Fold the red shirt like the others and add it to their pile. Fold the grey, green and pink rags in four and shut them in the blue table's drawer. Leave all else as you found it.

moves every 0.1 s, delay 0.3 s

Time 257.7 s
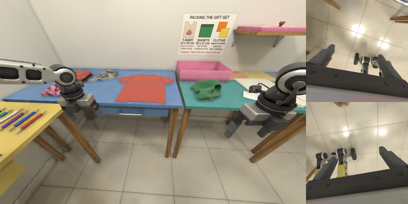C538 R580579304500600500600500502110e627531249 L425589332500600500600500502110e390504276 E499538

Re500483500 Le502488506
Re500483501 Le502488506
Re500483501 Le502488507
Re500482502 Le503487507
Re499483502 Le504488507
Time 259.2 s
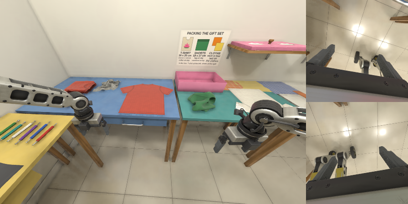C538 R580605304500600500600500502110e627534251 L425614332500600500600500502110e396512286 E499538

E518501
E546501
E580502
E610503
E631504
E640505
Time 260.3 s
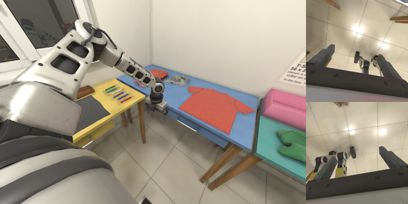C539 R609604230500600500575500434110e607534159 L514613355500600500575500434110e460512341 E541539

hold
hold
hold
hold
hold
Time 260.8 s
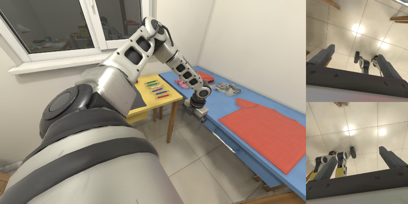C540 R603604195500600500550500413110e579534128 L553613344500600500550500413110e498512348 E560540

hold
E490499
E471498
E445498
E418497
E392496
E369494
E351493
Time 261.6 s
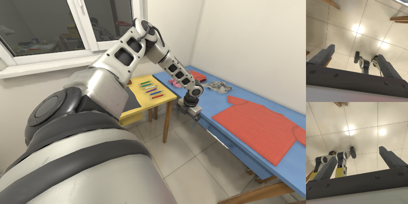C539 R606604205500600500558500418110e588534136 L542613349500600500558500419110e486512347 E554540

E338493
E331493
E329493
E332493
E342493
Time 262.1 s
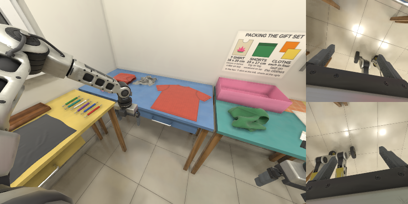C538 R597604280500600500597500475110e628534216 L455614348500600500597500476110e414512310 E514538

E357494
E377495
E401496
E428497
E457498
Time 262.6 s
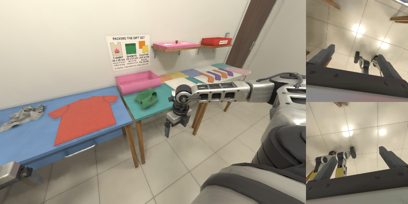C535 R521605337500600500580500560110e590535322 L379615269500600500580500560110e383513213 E462536

hold
hold
hold
hold
hold
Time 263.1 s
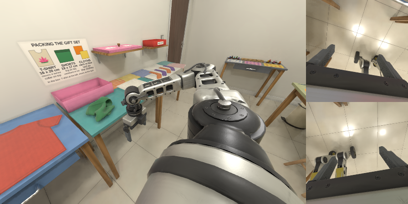C535 R479606337500600500551500586110e549536349 L374615221500600500551500586110e397513171 E440535

hold
E502501
E515508
E541523
E574542
E605559
E628572
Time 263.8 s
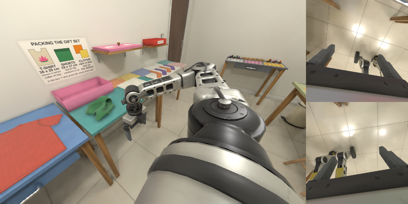C536 R482605338500600500554500584110e552535348 L373615224500600500553500585110e396513174 E442536

E639578
E636577
E620568
E593552
E557532
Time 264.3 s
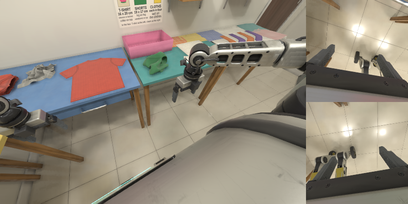C555 R547599333500600500592500539110e610529301 L393608301500600500592500539110e382507247 E477556

hold
hold
hold
hold
hold
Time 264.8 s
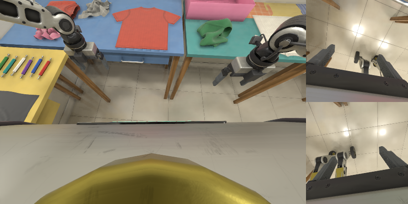C568 R582596311500600500600500500110e627526257 L427605341500600500600500500110e397504296 E500569

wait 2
L499500500
L496498500500499501500e501496500
L492496499500499502500e500493498
L488494498501499502500e498491495
L483493497501498503500
L479490497500497504500
L475488495500496505500e495489490
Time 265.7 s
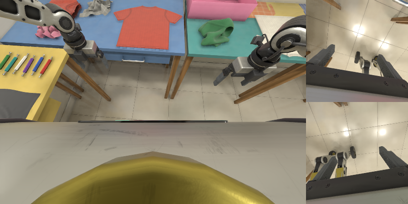C568 R582596310500600500600500499110e628526256 L427605342499600500600501500110e397502296 E500569

L473487493501496505500e494486487
L470485490501495505500e493485485
L467484488500494506500e492485483
L466483486500494506500e491486480
L465483483500493505500e491486478
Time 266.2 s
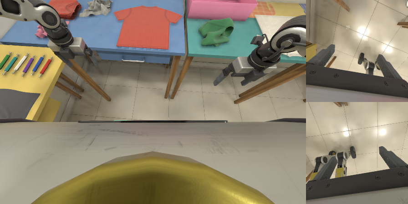C568 R582596310500600500600500499110e627526256 L414599339491600502599509506110e394496290 E500569

L466484480500493505500e490487476
L467485477500493505500e490489474
L468486474500492504500e490490472
L470487472499492503500
L474490470499492503500
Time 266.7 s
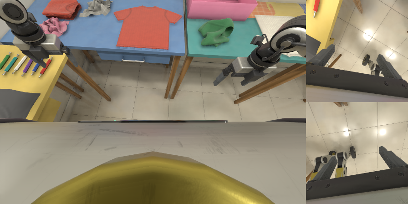C568 R582596310500600500600500499110e627526256 L396590331481598501597518518110e388489279 E500569

L478494469499493502500
L482497469499494500500e489502469
L487500469499495499500e488507468
L493504469498495498500e489509470
L498506471498496498500e490511472
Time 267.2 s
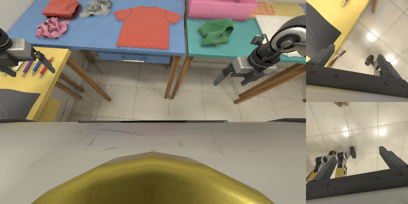C568 R582596310500600500600500499110e627526256 L380584316476597497592523532110e383485262 E500569

L502508474499498497500e491513474
L507511477499499496500e491517476
L511513480498500495500e491520479
L515513483499502495500e492521482
L519512487499503495500e492521484
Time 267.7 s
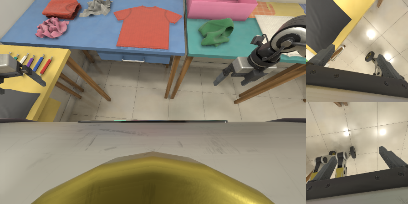C568 R582596310500600500600500499110e627526256 L377585301480598494590521538110e377490245 E500569

L521512490500504495500e494521489
L523512493500505495500e494523490
L524511495500506495500e495522494
L524509497500507496500e495520496
L524508498501507496500e497519500
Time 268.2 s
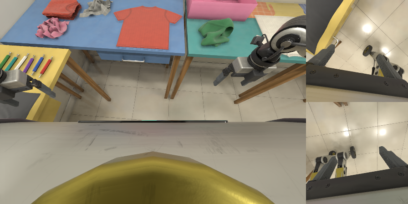C568 R582596310500600500600500499110e628526256 L386593291490599493593512534110e372501236 E500569

L524506500501507497500e497518502
L522505501501507497500e498517504
L521503502501508497500e498515504
L519502502501508498500e498513505
L517501502502507499500e499511505
